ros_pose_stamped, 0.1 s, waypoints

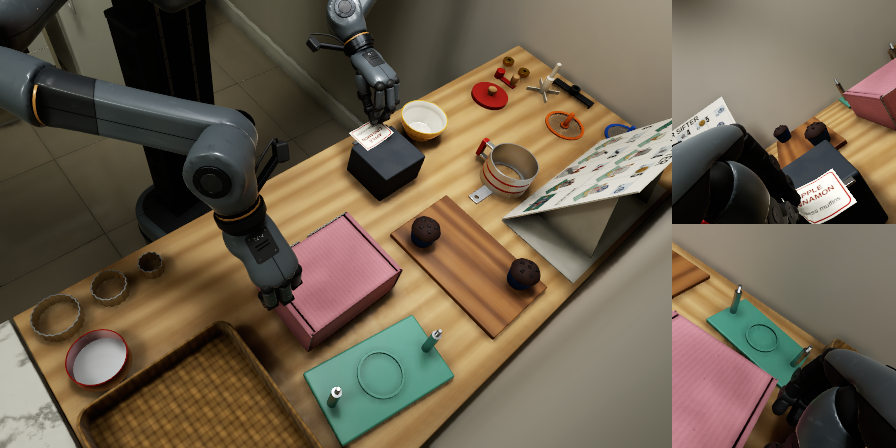R 596 -369 165, -18 14 -97, 96 -20 -21, 26, tips 17 26 124, 25 68 125, 6 68 125, -14 68 121. L 482 78 103, 38 -17 -91, -90 18 -41, 0, tips 16 -40 123, 24 -51 124, 6 -53 124, -13 -48 121. Base. Camera 819 -636 819, -26 51 -82, 78 62 13
right_pose: {position: {x: 0.5956, y: -0.3688, z: 0.1646}, orientation: {x: -0.773, y: -0.624, z: 0.028, w: 0.112}}
right_gripper: {position: 0.0260}
right_thumb: {thumb_x: 0.0168, thumb_y: 0.0256, thumb_z: 0.1235}
right_index: {index_x: 0.0254, index_y: 0.0679, index_z: 0.1248}
right_middle: {middle_x: 0.0056, middle_y: 0.0685, middle_z: 0.1245}
right_ring: {ring_x: -0.0145, ring_y: 0.0679, ring_z: 0.1212}
left_pose: {position: {x: 0.4821, y: 0.0775, z: 0.1030}, orientation: {x: -0.613, y: 0.761, z: -0.188, w: 0.097}}
left_gripper: {position: 0.0000}
left_thumb: {thumb_x: 0.0158, thumb_y: -0.0399, thumb_z: 0.1230}
left_index: {index_x: 0.0238, index_y: -0.0508, index_z: 0.1242}
left_middle: {middle_x: 0.0056, middle_y: -0.0526, middle_z: 0.1244}
left_ring: {ring_x: -0.0126, ring_y: -0.0479, ring_z: 0.1212}
base: {forward: 0.0000, left: 0.0000, turn_left: 0.000}

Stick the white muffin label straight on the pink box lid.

right_pose: {position: {x: 0.5952, y: -0.3691, z: 0.1646}, orientation: {x: -0.772, y: -0.625, z: 0.022, w: 0.114}}
right_gripper: {position: 0.0248}
right_thumb: {thumb_x: 0.0167, thumb_y: 0.0247, thumb_z: 0.1234}
right_index: {index_x: 0.0254, index_y: 0.0672, index_z: 0.1247}
right_middle: {middle_x: 0.0056, middle_y: 0.0683, middle_z: 0.1245}
right_ring: {ring_x: -0.0147, ring_y: 0.0687, ring_z: 0.1211}
left_pose: {position: {x: 0.4861, y: 0.0723, z: 0.1122}, orientation: {x: -0.611, y: 0.762, z: -0.191, w: 0.097}}
left_thumb: {thumb_x: 0.0196, thumb_y: -0.0578, thumb_z: 0.1159}
left_index: {index_x: 0.0231, index_y: -0.0397, index_z: 0.1193}
left_middle: {middle_x: 0.0056, middle_y: -0.0474, middle_z: 0.1217}
left_ring: {ring_x: -0.0130, ring_y: -0.0478, ring_z: 0.1212}
base: {forward: 0.0001, left: 0.0000, turn_left: 0.001}
